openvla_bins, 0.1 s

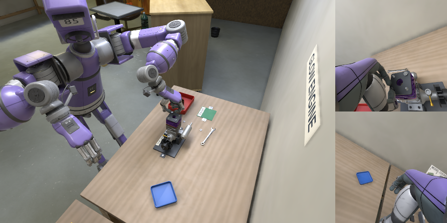R -256 128 654, 0 74 68, 78 42 -46, 69, tips 15 5 125, 21 89 125, 4 89 126, -12 89 122. L 22 6 933, 0 74 67, -100 -2 2, 5, tips 18 -33 106, 18 -61 108, 7 -44 74, -10 -40 66. Base. Camera 796, -1 -74 -68

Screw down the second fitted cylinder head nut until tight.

128 128 128 128 128 128 184 128 128 128 128 128 128 128 128 128 128 128 128 128 129 129 127 98 100 12 128 128 128 128 128 128 128 128 128 128 128 128 128 128 128
